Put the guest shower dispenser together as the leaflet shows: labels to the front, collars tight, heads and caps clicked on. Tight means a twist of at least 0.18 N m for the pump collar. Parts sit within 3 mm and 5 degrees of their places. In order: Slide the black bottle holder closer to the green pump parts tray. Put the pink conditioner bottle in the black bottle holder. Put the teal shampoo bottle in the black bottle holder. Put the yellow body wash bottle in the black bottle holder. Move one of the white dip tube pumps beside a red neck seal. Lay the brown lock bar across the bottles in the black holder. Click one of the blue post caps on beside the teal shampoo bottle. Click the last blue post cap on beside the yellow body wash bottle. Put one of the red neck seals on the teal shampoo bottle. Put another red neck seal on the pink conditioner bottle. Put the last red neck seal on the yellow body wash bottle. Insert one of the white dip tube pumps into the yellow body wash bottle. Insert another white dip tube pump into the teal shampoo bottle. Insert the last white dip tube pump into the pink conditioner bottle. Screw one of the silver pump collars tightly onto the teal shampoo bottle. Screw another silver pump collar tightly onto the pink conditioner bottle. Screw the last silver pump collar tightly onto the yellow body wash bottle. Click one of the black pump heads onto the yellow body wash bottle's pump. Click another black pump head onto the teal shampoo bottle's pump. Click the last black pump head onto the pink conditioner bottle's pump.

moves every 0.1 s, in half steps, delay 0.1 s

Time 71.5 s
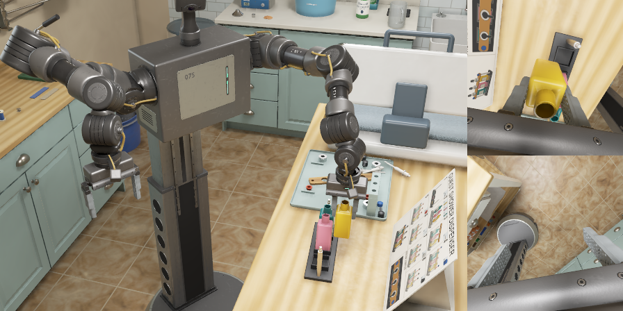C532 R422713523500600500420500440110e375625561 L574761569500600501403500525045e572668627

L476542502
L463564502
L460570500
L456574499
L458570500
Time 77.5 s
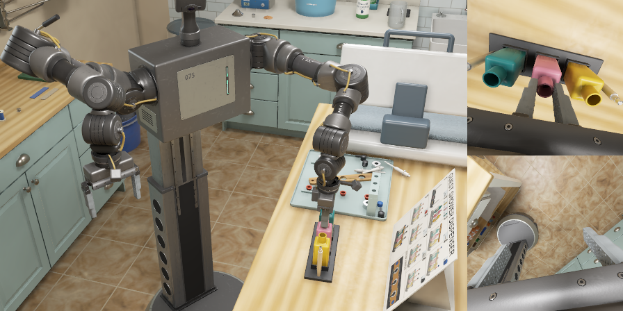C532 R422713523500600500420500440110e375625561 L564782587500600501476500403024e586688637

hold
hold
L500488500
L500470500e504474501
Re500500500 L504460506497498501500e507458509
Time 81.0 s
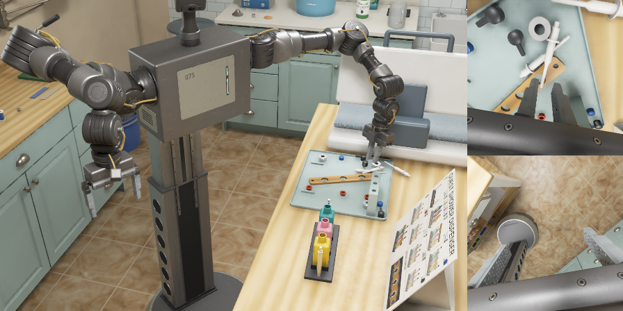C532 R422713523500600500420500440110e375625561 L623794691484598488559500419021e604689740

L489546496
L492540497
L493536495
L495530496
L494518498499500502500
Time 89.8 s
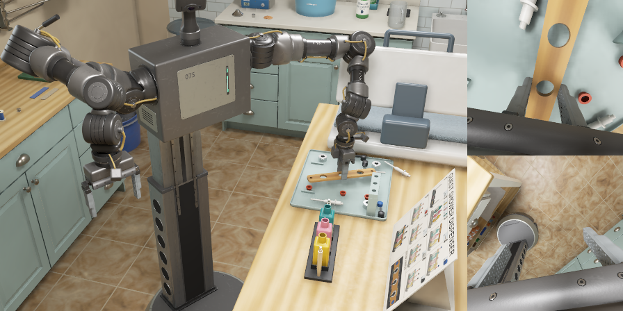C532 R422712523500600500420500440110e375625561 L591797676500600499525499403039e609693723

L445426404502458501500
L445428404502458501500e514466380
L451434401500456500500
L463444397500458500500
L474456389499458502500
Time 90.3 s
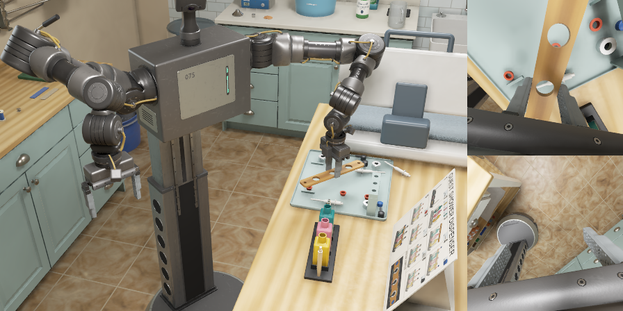C532 R422713523500600500420500440110e375625561 L579782654501600500555500417039e612686695

L485468382499458502500
L496478375500456500500
Re500502500 L504484370500456500500e470480394
L509488369500458500500e462470393
L511488370498458499500e458474400
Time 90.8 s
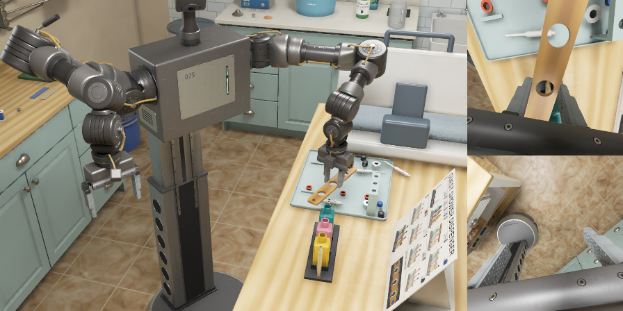C532 R422713523500600500420500440110e375625561 L577775624500600501582501442039e605681667

L511488370498458499500e451490401
L509488376498460499500e450502410
L507490403498470499500e457502429
L506494436498480499500
L504498465498488499500
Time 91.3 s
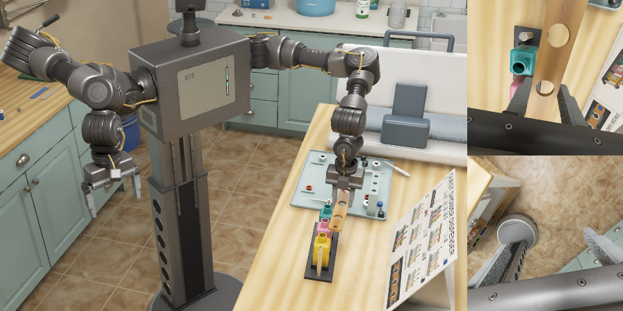C532 R422713522500600500420500440110e375625561 L579772595500600500596500471039e594680648

L503498480500492500500
hold
hold
L500500500
hold
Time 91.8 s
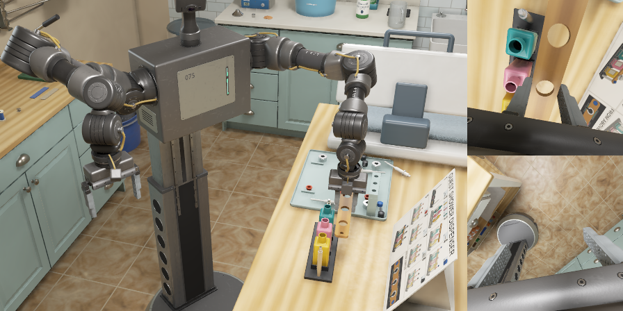C532 R422713523500600500420500440110e375625561 L580772591500600500597500476039e593680645

hold
L474506495
L449514488
L428520482
L426522480
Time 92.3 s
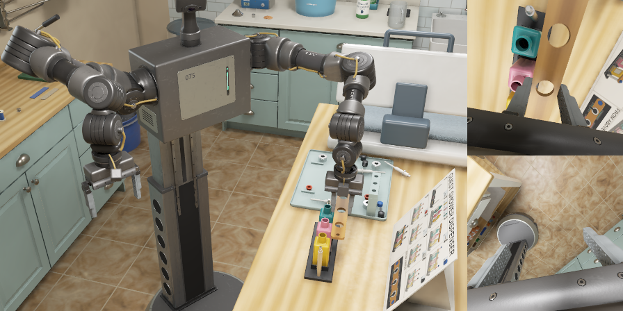C532 R422712523500600500420500440110e375625561 L574774589500600500597500476039e590682641

L446524485
L475526493
L494518500
hold
hold
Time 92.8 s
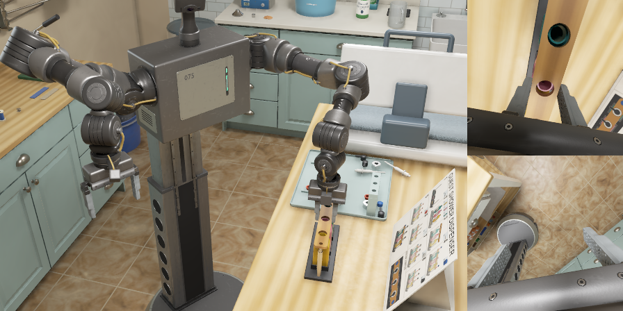C532 R422712523500600500420500440110e375625561 L564778586500600500597500476039e586685637

hold
L499510502500500500500
hold
L501510503
L504502501
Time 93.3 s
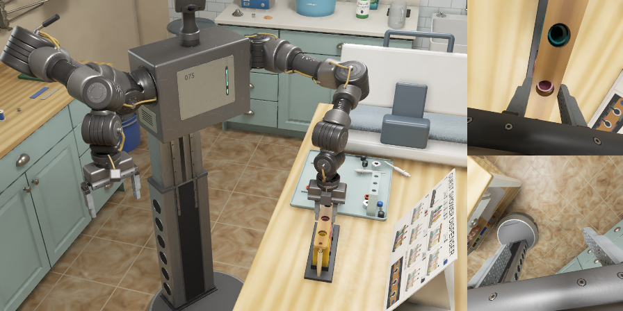C532 R422713523500600500420500440110e375625561 L564778586500600500597500476039e586685637

L506490500
L523478496
L546470489e506472506
L558474487
L553482489
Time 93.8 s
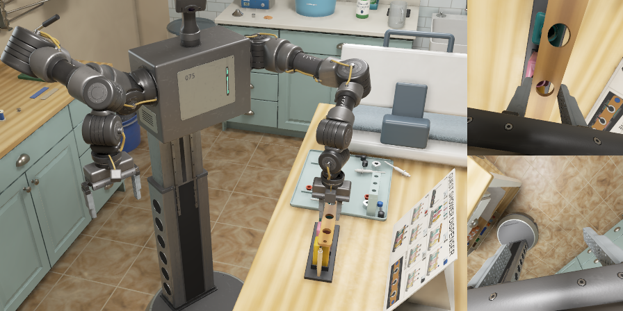C532 R422713523500600500420500440110e375625561 L570774585500600500597500475039e587681639

L539490493
L525494494
L514496497
hold
hold
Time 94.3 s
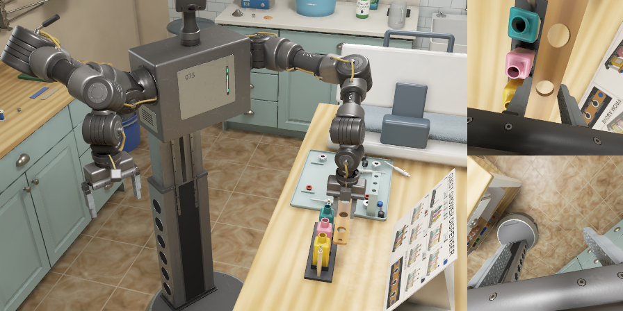C532 R422713523500600500420500440110e375625561 L578772583500600500597500475039e588680639

L500500500
hold
hold
L478506507
L455514513
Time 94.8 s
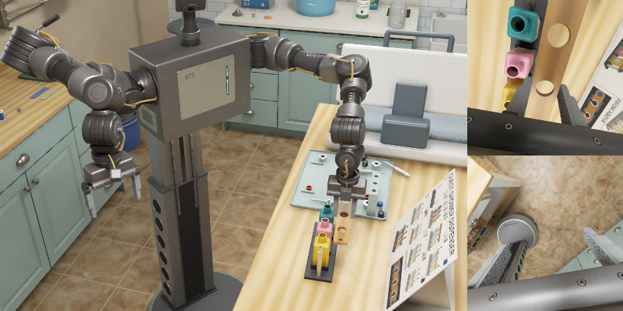C532 R422713523500600500420500440110e375625561 L577773583500600500597500476039e588681639

L436520517
L435522515
L454524511
L476526506
L496518501
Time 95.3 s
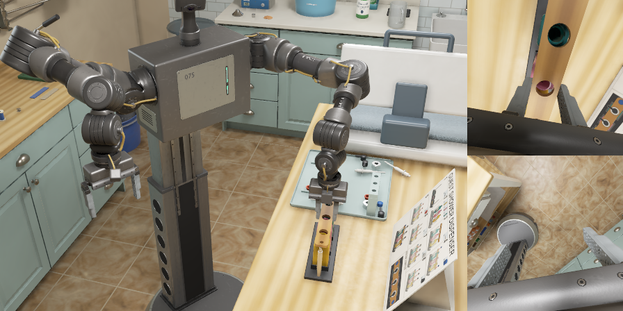C532 R422713523500600500420500440110e375625561 L564778587500600500597500475039e587685638

hold
hold
L499498502
hold
L500504500
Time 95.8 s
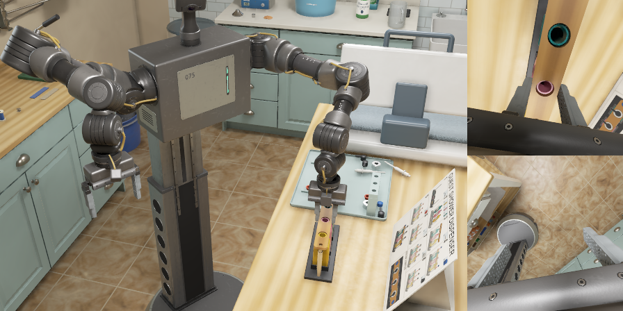C532 R422713523500600500420500440110e375625561 L564779587500600500597500475039e586686638

L500514500
L500522500
L500526500
L500520500
L499510502
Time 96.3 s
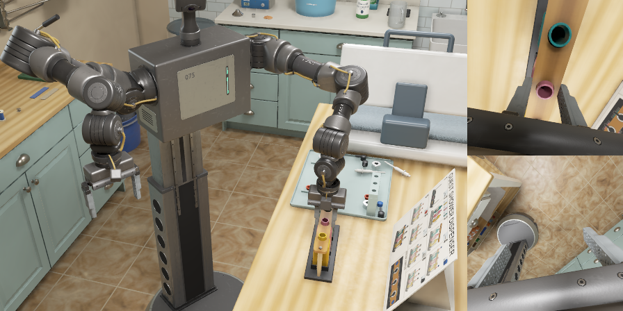C532 R422713523500600500420500440110e375625561 L564784587500600500597500475039e586689637

hold
hold
hold
L500500500
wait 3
L500500500500500500515
L500500500500500500509
hold
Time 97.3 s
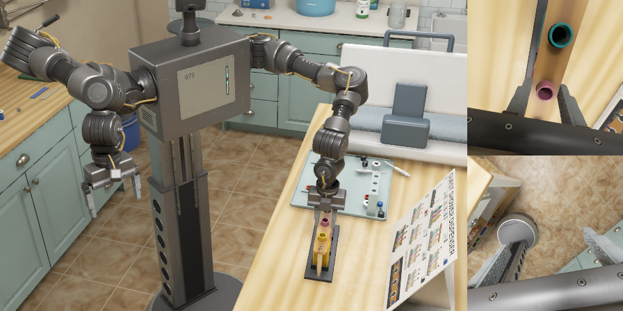C532 R422713523500600500420500440110e375625561 L564784587500600500597500476044e586689637

hold
L501494503
L502480505
L505468517500498500500
L512470545500496500500e531468532
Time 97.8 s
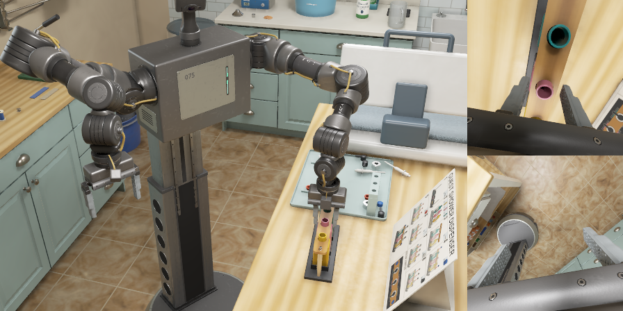C532 R422713522500600500420500440110e375625561 L565780589500600500597500476048e587687638

L522478576500496500500e548462556
Re500502500 L530486606500494500500e560470581
L532492622500492500487e565484596
L534496629499492502500
L536502630501492503500
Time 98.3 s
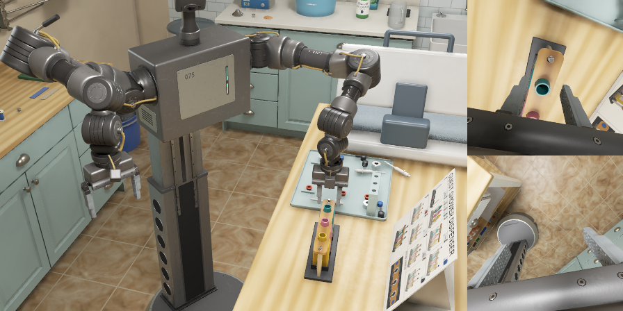C532 R422712523500600500420500440110e375625560 L572777616500600499598500482035e601681659

L534508629502492501500
L533512627502492501500
L533518627500492500500
L533520627500492500500e525510626
L534522629502492501500
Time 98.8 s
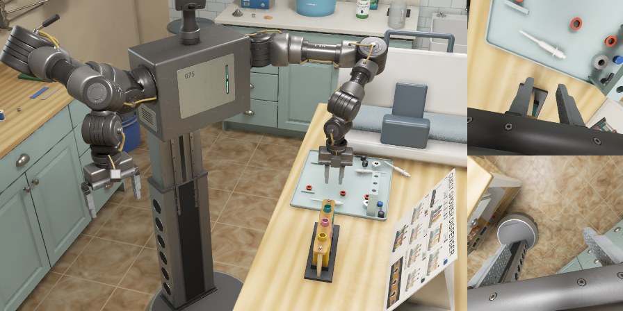C532 R422713523500600500420500440110e375625560 L580781645500600499599500488035e611684689

L535522627502492501500
L533522627500492500500
L531522626500492500500
L533522627501492498500
L534520625501492498500
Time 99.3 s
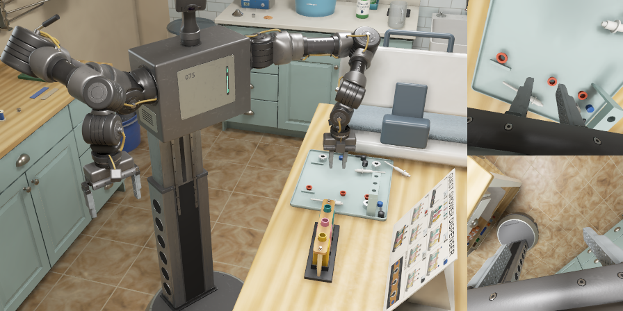C532 R422713523500600500420500440110e375625561 L589787679500600500600500496035e609688726

L533522627502492501500
L533522627500492500500
L535522627500492500500
L534520623500492500500
L532520618500492500500e428498593
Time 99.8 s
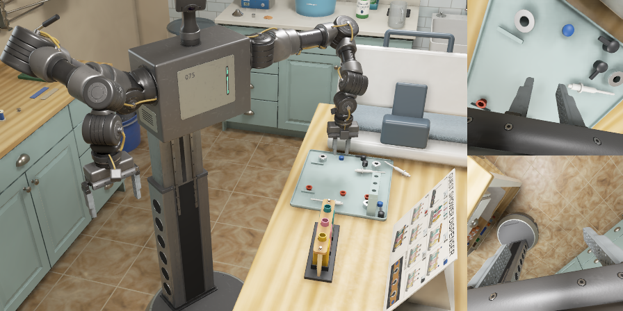C532 R422712523500600500420500440110e375625561 L597792708500600500600500502035e594688759

L525520596501494498500e443498569
L515520559
L508520526
L503516510
L502510505
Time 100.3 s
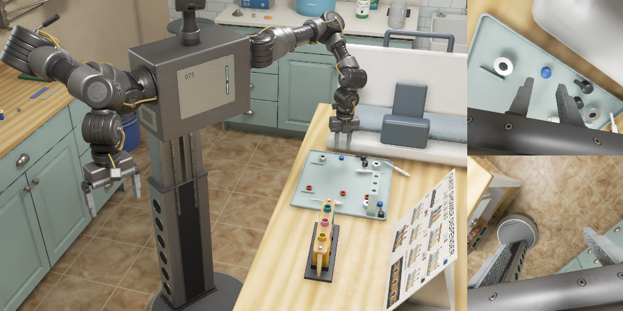C532 R422713523500600500420500440110e375625561 L601797722500600500600500505035e586688767

L501504503
hold
hold
hold
L501520498e516496485
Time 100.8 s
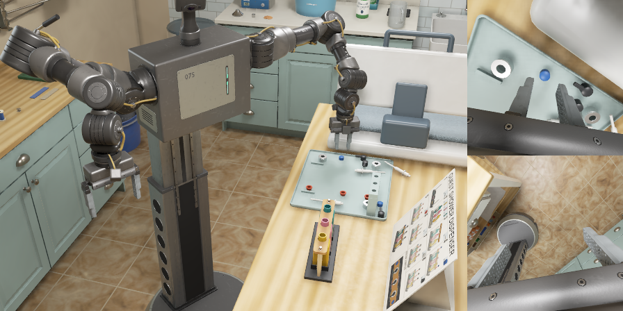C532 R422712523500600500420500440110e375625561 L601797723500600500600500505035e587688767

L501540498e529498468
L501548498e533500463
L501542498
L500536500
L500532500
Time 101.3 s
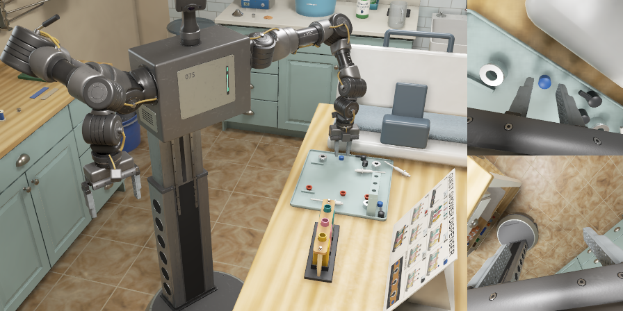C532 R422713523500600500420500440110e375625561 L601807722500600500600500505035e593688760

L500518500
L498506499
hold
L499500502500500500474
hold
L500500500
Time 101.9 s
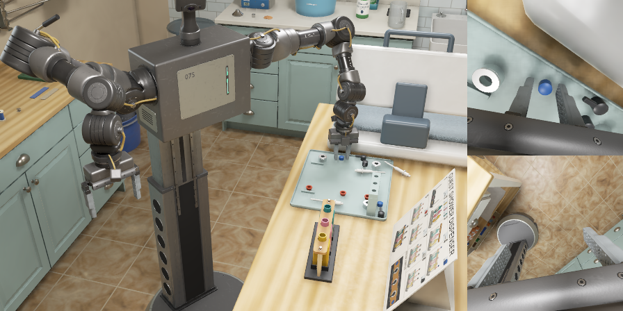C532 R422713523500600500420500440110e375625561 L601810722500600500600500505032e594689758

hold
hold
hold
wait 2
L499484496
L497468484
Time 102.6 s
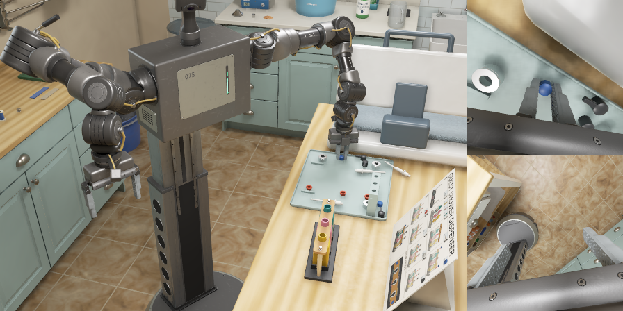C532 R422713523500600500420500440110e375625561 L601810722500600500600500505019e594689758

L489460447
L481460412
L476460383
L477458370
L474458365499502502500
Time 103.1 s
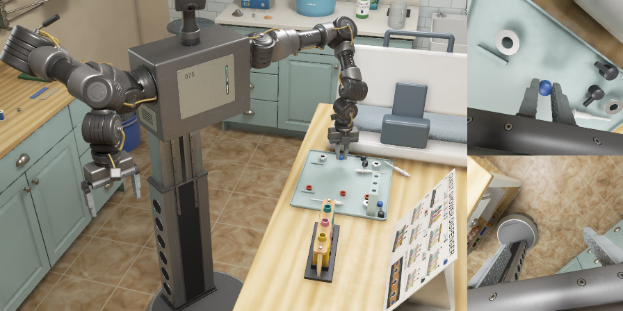C532 R422712523500600500420500440110e375625561 L597800704501600500600499505019e600690748

L474458367
L472458366
L474456367500502500500
L474456365
L474458365
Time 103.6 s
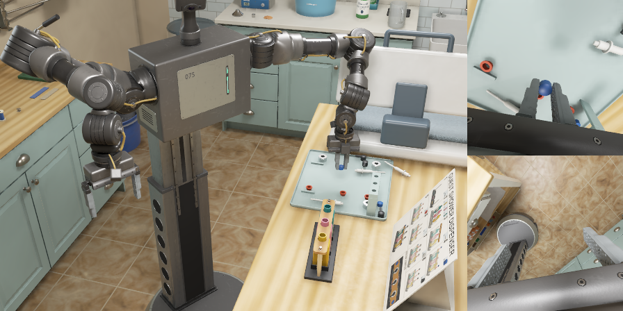C532 R422712523500600500420500440110e375625561 L591789671500600499600500503019e611692718

L474458365
L474458367500502500500e501466356
L473456369e491454359
L473458373e482452368
L478466401e477458398
